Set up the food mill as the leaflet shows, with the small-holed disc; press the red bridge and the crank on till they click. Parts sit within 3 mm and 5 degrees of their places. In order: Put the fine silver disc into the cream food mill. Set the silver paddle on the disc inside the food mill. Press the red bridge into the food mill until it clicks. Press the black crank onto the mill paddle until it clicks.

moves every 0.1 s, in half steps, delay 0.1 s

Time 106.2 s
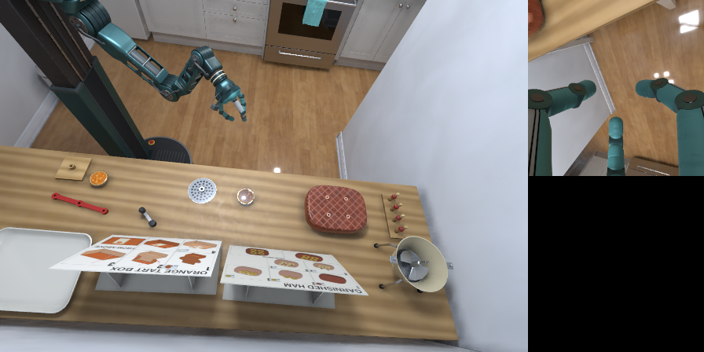C562 R489687417543589486448537577052t500466652i530517653m471517653e416693451

R504502499 B475500500
B482500500
B489500500
hold
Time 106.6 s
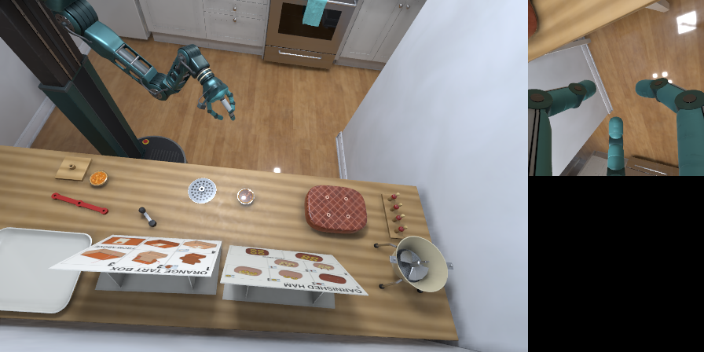C562 R480687417543589486448537577052t500466652i530517653m471517653e407693452

hold
hold
hold
hold
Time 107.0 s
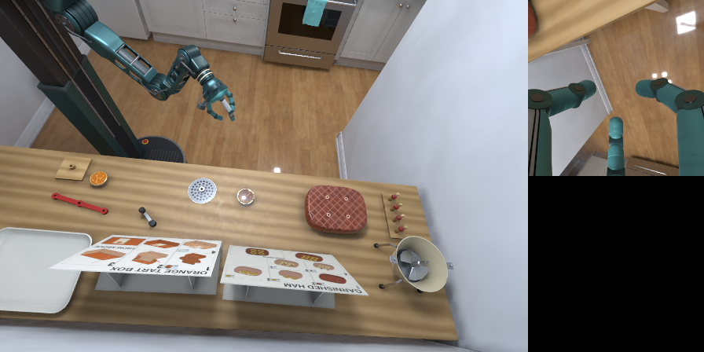C562 R481688417542590486447536577052t500466652i530517653m471517653e407693452

hold
hold
hold
E498500
